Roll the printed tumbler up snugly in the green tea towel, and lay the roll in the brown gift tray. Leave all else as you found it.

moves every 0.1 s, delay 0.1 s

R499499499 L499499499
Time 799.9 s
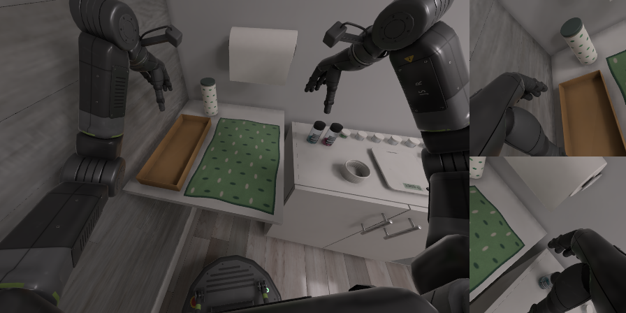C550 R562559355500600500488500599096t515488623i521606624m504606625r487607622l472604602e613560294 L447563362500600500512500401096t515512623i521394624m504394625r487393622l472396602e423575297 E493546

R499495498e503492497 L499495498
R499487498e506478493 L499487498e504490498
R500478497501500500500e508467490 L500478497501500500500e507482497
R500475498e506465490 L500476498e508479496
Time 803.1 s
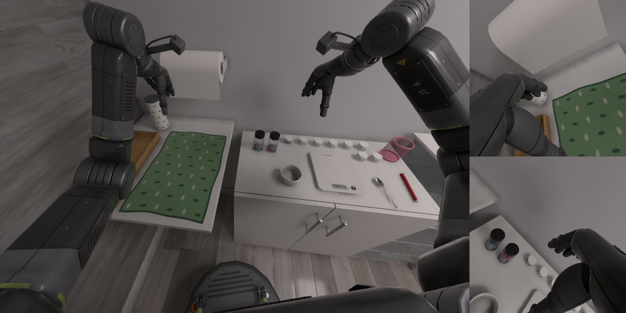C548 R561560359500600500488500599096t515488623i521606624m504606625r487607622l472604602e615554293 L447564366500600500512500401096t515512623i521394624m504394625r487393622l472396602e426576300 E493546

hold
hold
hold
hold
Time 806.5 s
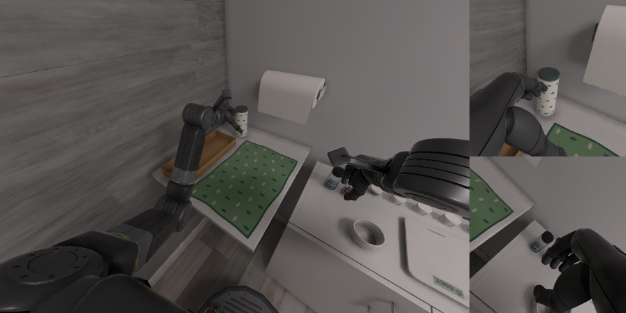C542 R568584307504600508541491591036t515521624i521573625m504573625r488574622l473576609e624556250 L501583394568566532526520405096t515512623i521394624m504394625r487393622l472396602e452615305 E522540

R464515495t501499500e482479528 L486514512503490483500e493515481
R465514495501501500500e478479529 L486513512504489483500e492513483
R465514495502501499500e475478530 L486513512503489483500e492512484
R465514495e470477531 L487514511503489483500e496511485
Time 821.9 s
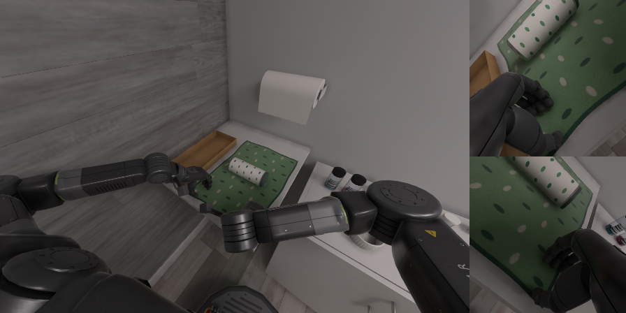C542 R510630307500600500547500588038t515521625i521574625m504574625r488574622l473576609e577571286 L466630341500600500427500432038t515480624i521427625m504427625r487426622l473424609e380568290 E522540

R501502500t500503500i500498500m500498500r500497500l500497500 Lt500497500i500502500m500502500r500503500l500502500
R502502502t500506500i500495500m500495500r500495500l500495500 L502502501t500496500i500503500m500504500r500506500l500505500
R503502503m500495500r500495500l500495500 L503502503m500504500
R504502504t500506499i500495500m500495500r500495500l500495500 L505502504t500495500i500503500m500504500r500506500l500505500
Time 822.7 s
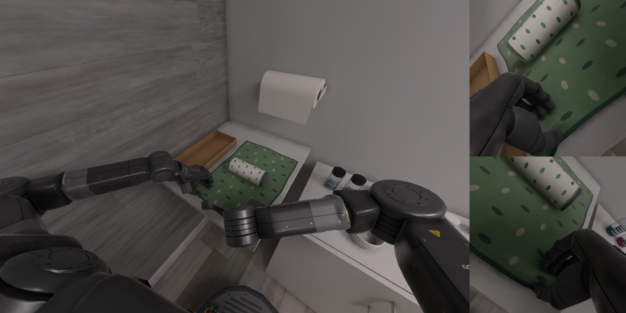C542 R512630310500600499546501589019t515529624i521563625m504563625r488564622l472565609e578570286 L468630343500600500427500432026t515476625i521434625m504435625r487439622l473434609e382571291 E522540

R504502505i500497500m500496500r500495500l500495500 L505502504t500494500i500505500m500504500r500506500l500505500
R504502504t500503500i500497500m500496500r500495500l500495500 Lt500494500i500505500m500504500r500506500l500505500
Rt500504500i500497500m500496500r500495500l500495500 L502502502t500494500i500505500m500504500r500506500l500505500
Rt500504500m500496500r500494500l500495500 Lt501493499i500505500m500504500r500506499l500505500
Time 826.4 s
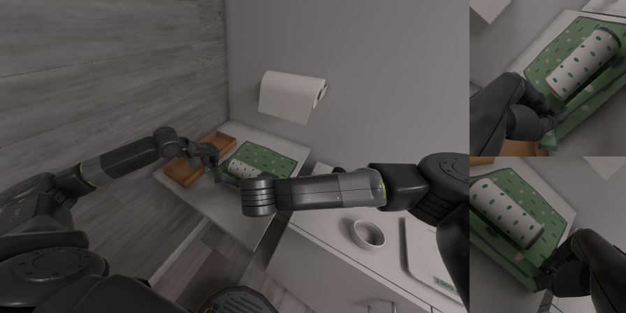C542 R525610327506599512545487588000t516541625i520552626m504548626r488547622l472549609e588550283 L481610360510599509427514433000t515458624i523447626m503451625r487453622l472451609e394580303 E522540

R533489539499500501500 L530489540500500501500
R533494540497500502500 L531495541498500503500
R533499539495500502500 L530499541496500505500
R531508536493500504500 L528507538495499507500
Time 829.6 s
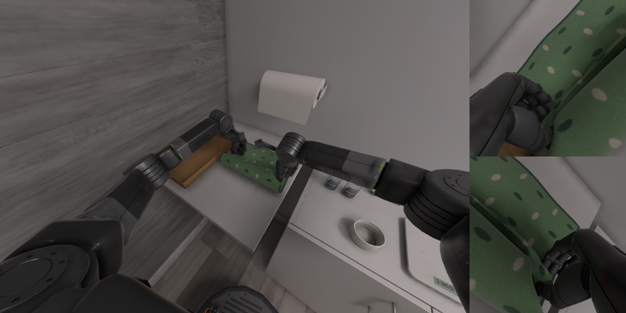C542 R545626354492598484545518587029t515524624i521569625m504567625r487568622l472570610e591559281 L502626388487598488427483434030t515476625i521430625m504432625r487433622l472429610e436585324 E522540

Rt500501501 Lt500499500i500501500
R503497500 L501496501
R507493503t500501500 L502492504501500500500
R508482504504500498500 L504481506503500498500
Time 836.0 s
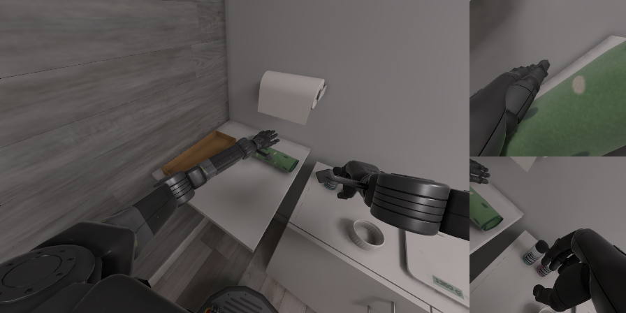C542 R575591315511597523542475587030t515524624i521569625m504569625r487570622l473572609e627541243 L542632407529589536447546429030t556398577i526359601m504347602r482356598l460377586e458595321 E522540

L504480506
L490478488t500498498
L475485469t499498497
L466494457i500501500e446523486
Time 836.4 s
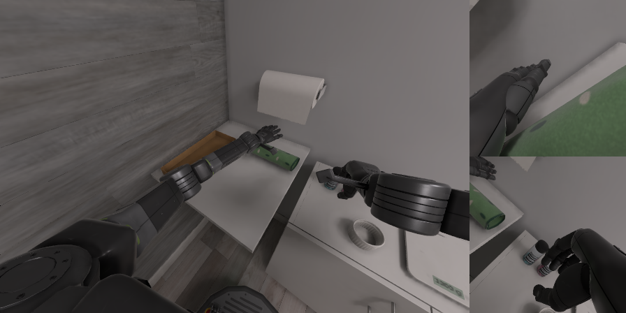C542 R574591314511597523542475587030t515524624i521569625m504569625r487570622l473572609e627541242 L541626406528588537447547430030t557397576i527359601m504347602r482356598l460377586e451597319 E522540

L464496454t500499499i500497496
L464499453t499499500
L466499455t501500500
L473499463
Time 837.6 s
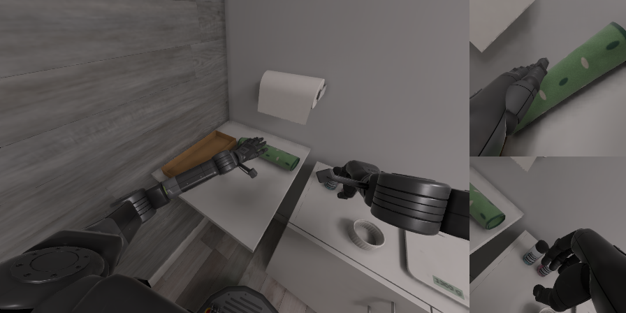C542 R575591315511597523542475587030t515524624i521569625m504569625r487570622l473572609e627541242 L521625379528588538447547430028t556396574i526360601m504347602r482356598l460377586e424606308 E522540

L504507505
L508514509
L508520508500501500500i500497496
L505520506
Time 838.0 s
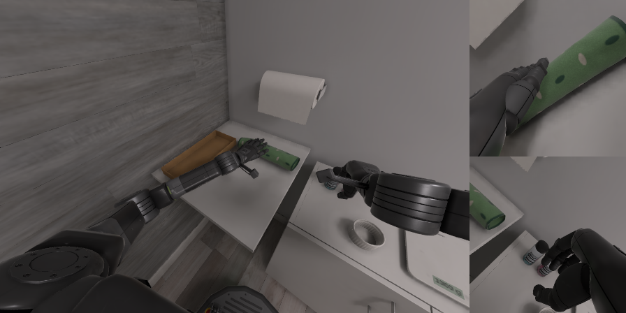C542 R575591315511597523542475587030t515524624i521569625m504569625r487570622l473572609e627541242 L523630382528588537446547430029t556396574i527359600m504347602r482356598l460377586e428607309 E522540

L508513510500500500500i500501500
L513508517i501501500
L520506526i501501500
L524506531i501501499e533486519
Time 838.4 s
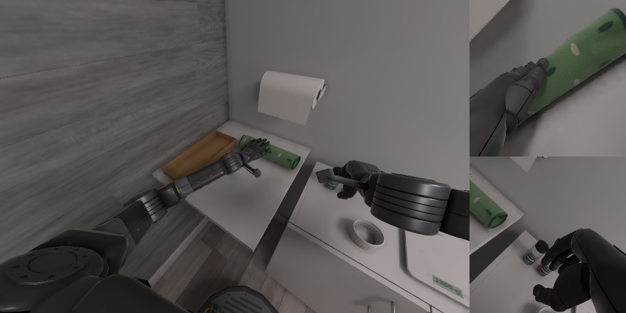C542 R575591315511597523542475587030t515524624i521569625m504569625r487570622l473572609e628541243 L529632390530587539447549431031t556396574i526355595m504347602r482355598l460377585e435607312 E522540

L525505534i501501500
L524504532i502501500
L520504526i502501499l501502502
L514502519t500501503i501500497
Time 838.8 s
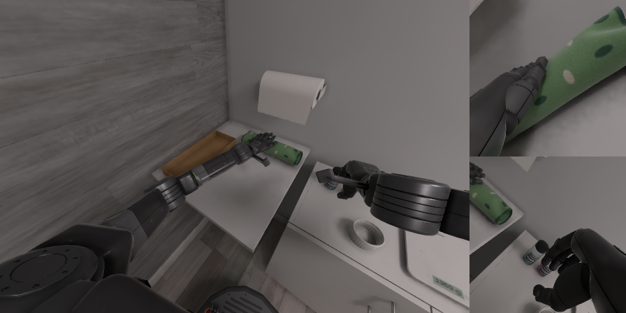C542 R575591315511597523542475587030t515524624i521569625m504569625r487570622l473572609e627541242 L538632402530588538447548430028t555395572i527358599m504347602r482355598l460377586e449600318 E522540

L509493513i500500498l500500499
L506482508t500502504i499499498l500499499
L503469500498500502500i499499500
L502459491496500503500t499500500
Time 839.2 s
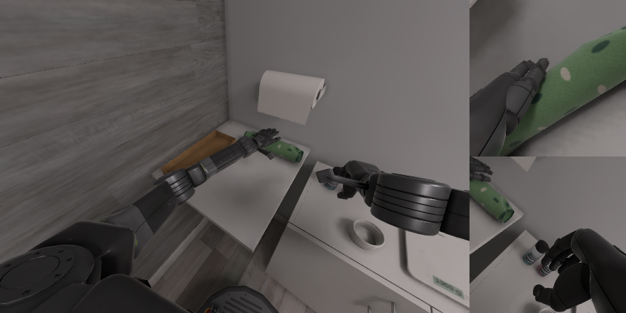C542 R575591314511597523542475587030t515524624i521569625m504569625r487570622l473572609e627541242 L541626405528589536446546429030t555397576i527356596m504347602r482355598l460377585e453595321 E522540

L499458483494500505500t500500499
L498461479493500505500
L497469482494500505500t501500499
L498478487496500503500e497486507
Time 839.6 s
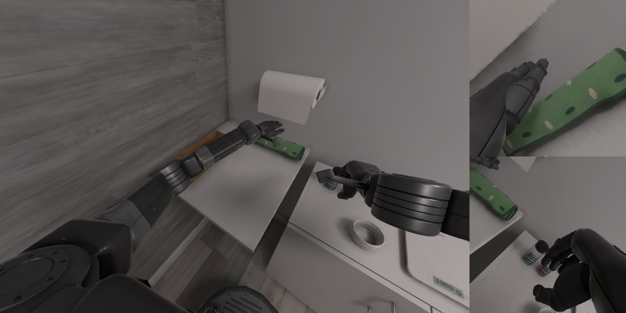C542 R575591315511597523542475587030t515524624i521569625m504569625r487570622l473572609e627541242 L541612398522593529444536426030t555396575i527357597m504347602r482355598l460377585e450589324 E522540

L499488493498500502500
L499494497
hold
hold
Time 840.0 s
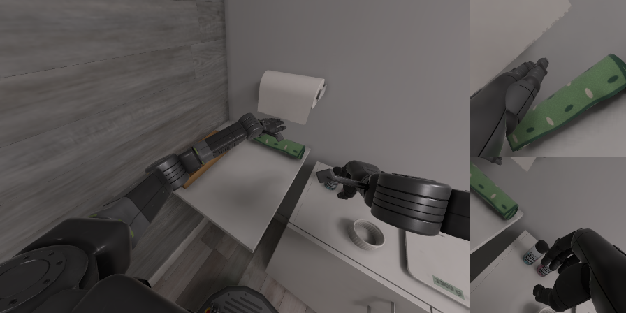C542 R575591315511597523542475587030t515524624i521569625m504569625r487570622l473572609e627541242 L541609396520594527443534425030t556396574i527357597m504347602r482355598l460377585e450586325 E522540

hold
hold
hold
hold
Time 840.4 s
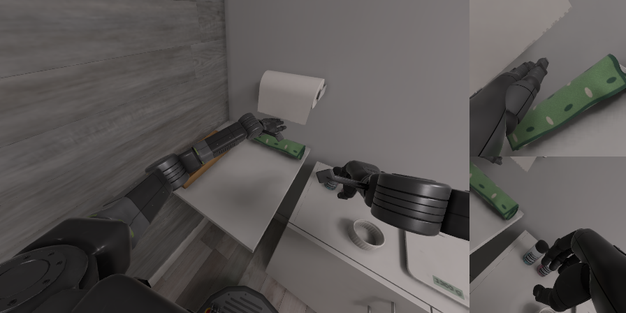C542 R575591314511597523542475587030t515524624i521569625m504569625r487570622l473572609e627541242 L541609396520594527443534425030t556396574i527357597m504347602r482355598l460377585e450586325 E522540

hold
hold
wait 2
L503509505502500498500
L508520512503500497500
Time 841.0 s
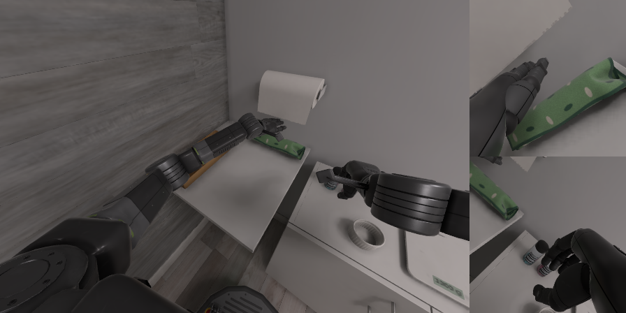C542 R575591315511597523542475587030t515524624i521569625m504569625r487570622l473572609e627541242 L541610397521594528443535425030t556396574i527357597m504347602r482355598l460377585e450587325 E522540

L512532519505501496500
L514536522507501495500
L512538519507500495500
L510536514505500496500
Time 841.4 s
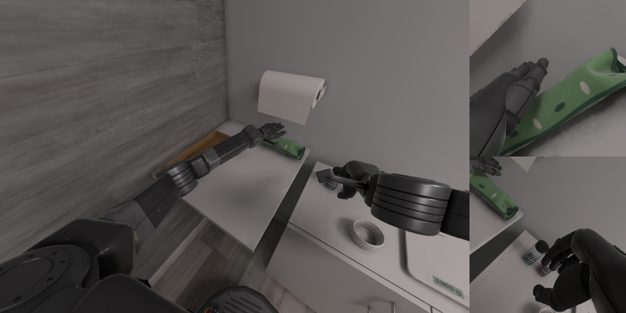C542 R575591315511597523542475587030t515524624i521569625m504569625r487570622l473572609e627541242 L546624406527590535445544429030t556396574i527357597m504347602r482355598l460377585e459592322 E522540

L505529508503500497500
L500523501
L493513492
L487506484
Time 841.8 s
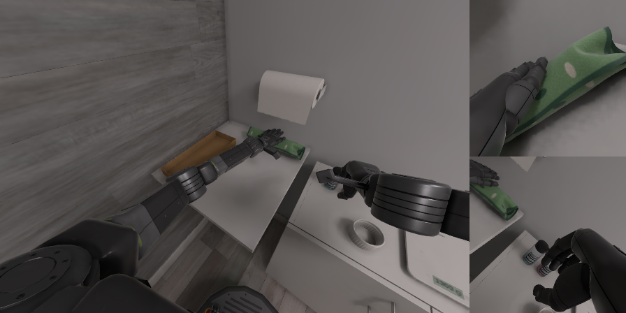C542 R575591315511597523542475587030t515524624i521569625m504569625r487570622l473572609e627541242 L548633407530588537447548430028t555395572i527357597m504347602r482355598l460377585e462595320 E522540

L483504480t501502503
L482504479t501502504
L484503481
L486502483t501501503l499503503
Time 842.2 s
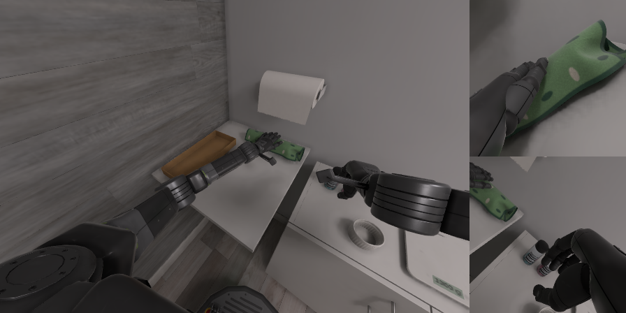C542 R575591315511597523542475587030t515524624i521569625m504569625r487570622l473572609e627541242 L542633400530588538447548431030t556396575i527356596m504347602r482355598l461375582e452602317 E522540

L487502484l499504504e481506496
L488500486t500500499r501500500l499504504
L491493490t500499498l499503504
L495483496
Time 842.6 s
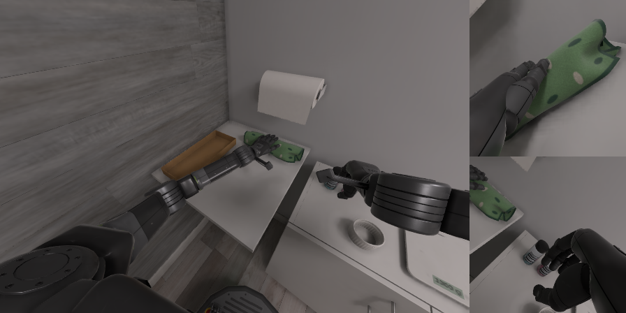C542 R575591315511597523542475587030t515524624i521569625m504569625r487570622l473572609e627541242 L538632394529588538446548430030t556397575i527356596m504347602r482355597l460378585e445604315 E522540

L500470502497500502500
L504460506495500504500l501499499
L505457509494500505500
L506459510493500505500
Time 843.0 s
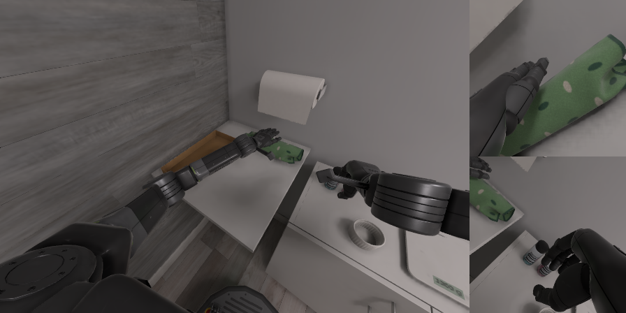C542 R575591315511597523542475587030t515524624i521569625m504569625r487570622l473572609e627541242 L539619396525591533445541428030t556396574i527357597m504347602r483355597l460378586e447595321 E522540

L505467508494500504500
L503476506496500503500
L500488503
L500494501
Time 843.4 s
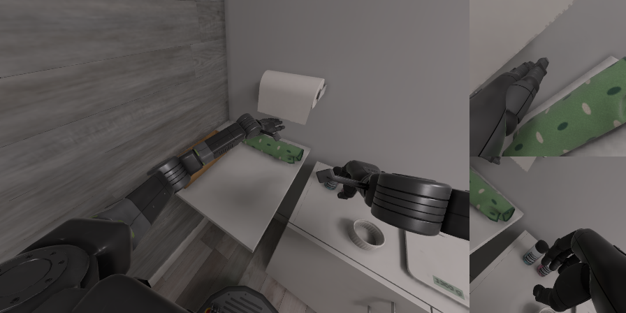C542 R575591314511597523542475587030t515524624i521569625m504569625r487570622l473572609e627541242 L540609399521594527443534425030t556396574i527357597m504347602r483355597l460377586e451587325 E522540

L499498499500500500500
hold
hold
Lt503502501i500502502
Lt518519512i498509511m500506507r500502502
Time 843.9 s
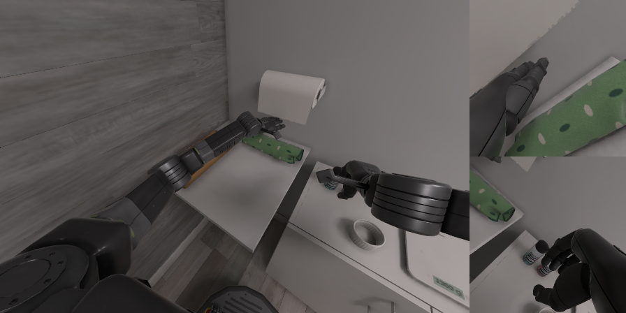C542 R575591314511597523542475587030t515524624i521569625m504569625r487570622l473572609e627541242 L540609399521594527443534425030t556396574i527357597m504347602r483355597l460377586e451587325 E522540

Lt521548530i497518517m500517515r501511511l502503503
Lt499575544i496526520m500532519r503517515l504505506
Lt456588538i496526516m500534515r504532520l508512512
Lt445569520i498519510m499524508r503525513l509513512
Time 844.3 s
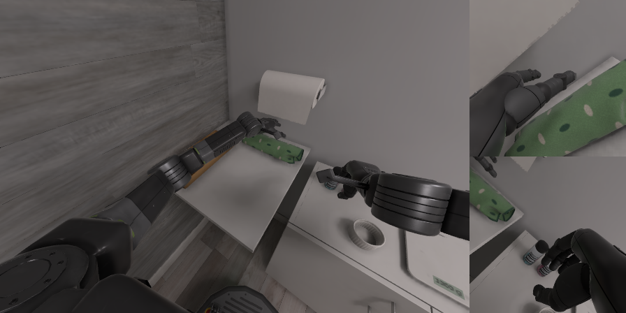C542 R575591314511597523542475587030t515524624i521569625m504569625r487570622l473572609e627541242 L540609399521594527443534425065t571456613i523380617m504373620r485369611l464381590e451587325 E522540

Lm500515503r502518507l506509507
Lt483518497l503505504
Lt490507498m500504500l502503502
L502505502t493501499i500502501m500503500r500503500l501503502
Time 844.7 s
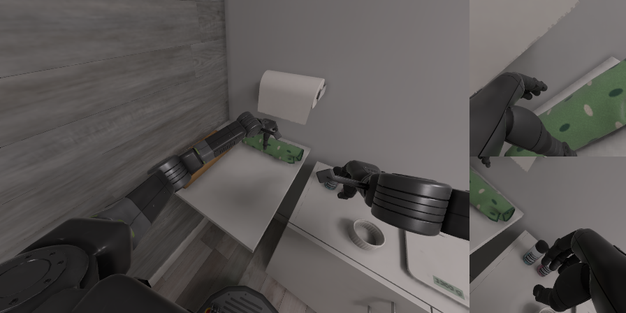C542 R575591314511597523542475587030t515524624i521569625m504569625r487570622l473572609e627541242 L540609399521594527443534425096t521511624i521394624m504393625r488393621l471393600e451587325 E522540

L506515507t496499500l501503502
L509524511r500501500
L509527512
L508525510
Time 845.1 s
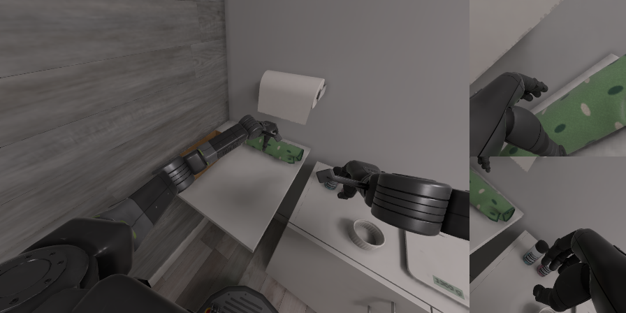C542 R575591315511597523542475587030t515524624i521569625m504569625r487570622l473572609e627541242 L543616402521594527443534425096t515511623i521395625m504395625r488395621l472396603e457588324 E522540

L506522507501500500500
L503515504
L500507502
hold
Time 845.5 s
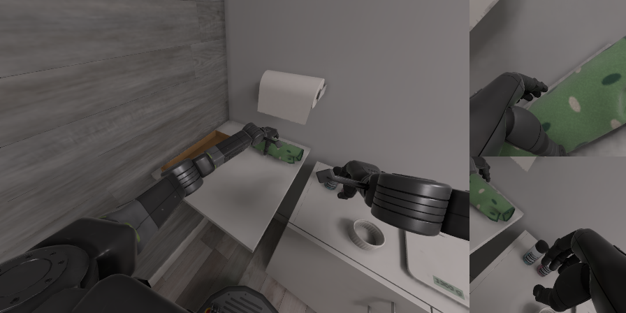C542 R575591314511597523542475587030t515524624i521569625m504569625r487570622l473572609e627541242 L545624405521594527443534426096t515511623i521395625m504396625r488395621l472397603e461589323 E522540

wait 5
L499498499
hold
hold
hold
Lt500493501i500507501m500506500r500506500l500504502
Lt500487501i500513501m500511500r500512500l500508504
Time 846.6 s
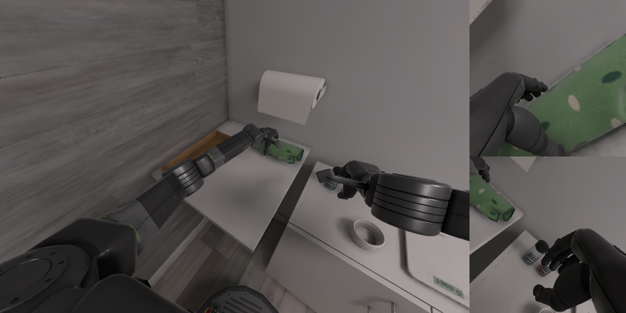C542 R575591314511597523542475587030t515524624i521569625m504569625r487570622l473572609e627541242 L545624406521594527443534426096t515510623i521396625m504396625r488395621l472397603e461589323 E522540

Lt500487501i500513500m500512500r500513500l500508504
Li500510499m500512500r500513500l500506503
Li500504500m500505500r500506500l500508503
Lt500498498i500504500m500505500r500505500l500504501
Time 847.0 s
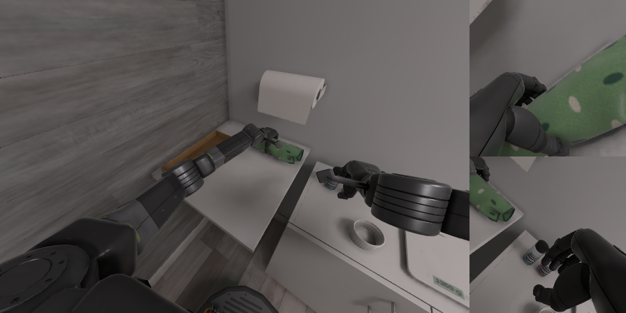C542 R575591314511597523542475587030t515524624i521569625m504569625r487570622l473572609e627541242 L545624406521594527443534426070t515496626i521411625m504411625r488412621l472406608e461589323 E522540

Lt500501500i500504500m500502500r500505500l500505501
Lt500492501i500509500m500505500r500507500l500507500
Lt500482500i499513500m500507500r500507500l500507500
Lt500479499i499513499m500507499
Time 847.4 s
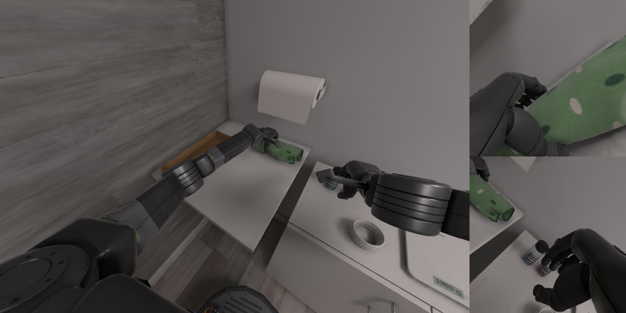C542 R575591314511597523542475587030t515524624i521569625m504569625r487570622l473572609e627541242 L545624406521594527443535426068t516497625i521414625m504414625r488415621l472416609e461589323 E522540

Lr500503500
hold
Lt500479499i500513499l500501500
L498498498
L494489493e489497503
L487479487499498500500m500506499
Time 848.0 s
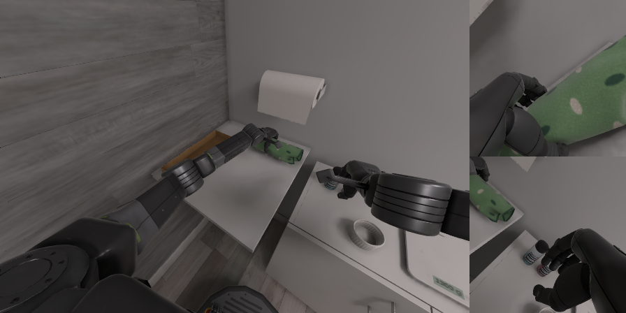C542 R575591314511597523542475587030t515524624i521569625m504569625r487570622l473572609e627541242 L544624405521594527443534426067t516497625i521415625m504415625r487416622l472418609e459589323 E522540

L474471480498494499500t500478499
L462474473496490499500
L454476471495487500500l500501500
L452477471495485500500
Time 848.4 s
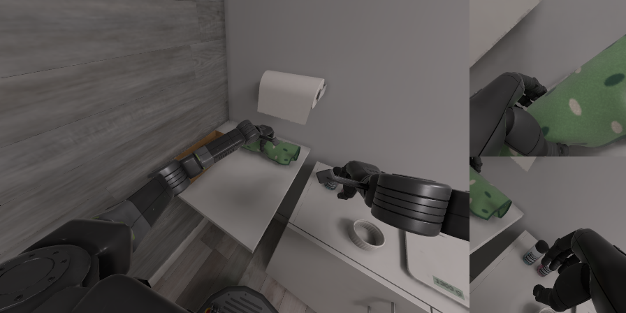C542 R575591314511597523542475587030t515524624i521569625m504569625r487570622l473572609e627541242 L533615397519595526451532419067t516497625i521415625m504415625r487416622l472418609e444592322 E522540

L453481478494483499500
L456487485493482499500
L461491494493481499500
L465494501493480499500
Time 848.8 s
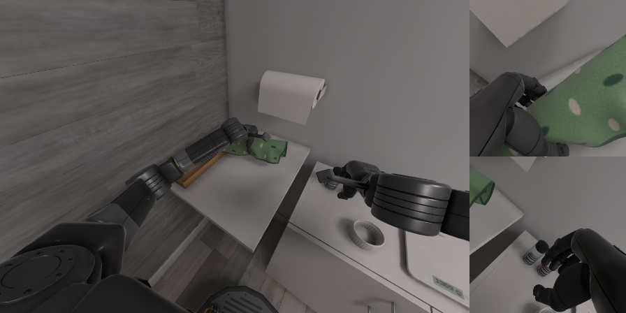C542 R575591315511597523542475587030t515524624i521569625m504569625r487570622l473572609e627541242 L515609389515596522472525407067t516497625i521415625m504415625r487416622l472419609e433593320 E522540

L467496504493480500500e495495502
L468497504493480500500e495494502
L468496504493480499500
L467496504493480499500
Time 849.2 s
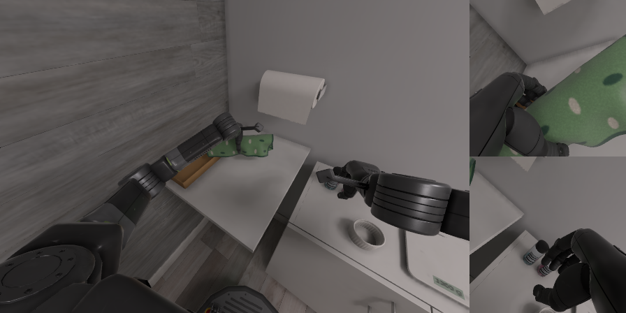C542 R575591315511597523542475587030t515524624i521569625m504569625r487570622l473572609e627541242 L501608390510598516499516401067t516497625i521415625m504415625r487416622l472419609e431591320 E522540

L467496504493481499500
L468497503493481500500
L467497504493480500500
L467497504493480500500
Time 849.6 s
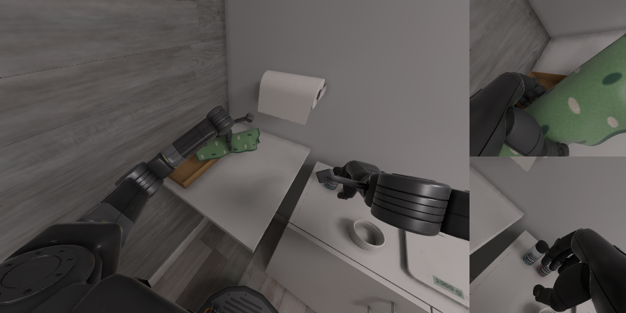C542 R575591315511597523542475587030t515524624i521569625m504569625r487570622l473572609e627541242 L488608392508599509526506404067t516497625i521415625m504415625r487416622l472419609e430590321 E522540

L467497504493481499500
L468497503494481499500
L467496503494480499500
L468497504493480500500e499490504
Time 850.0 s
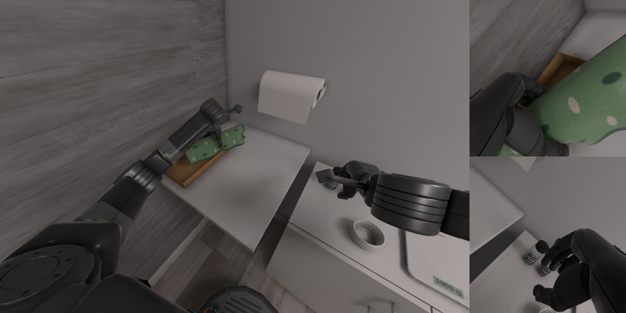C542 R575591315511597523542475587030t515524624i521569625m504569625r487570622l473572609e627541242 L475608393509600502552497414067t516497625i521415625m504415625r487416622l472419609e429588321 E522540

L468497504493480500500
L468497504493481500500
L473497502495484499500
L480497501496488499500
